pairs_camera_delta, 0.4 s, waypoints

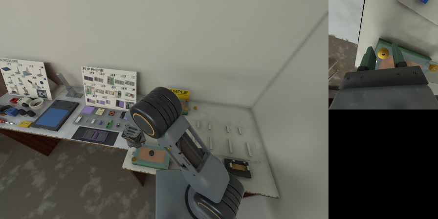R -153 197 769, 2 49 87, 92 -35 18, 42. Base. Camera 1583, 0 -64 -77

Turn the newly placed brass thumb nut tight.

position x=+0 y=+2 z=-1 rotation rx=-9.7 ry=-5.7 rz=-7.9 | base forward=+0 left=+0 turn_left=+0.0
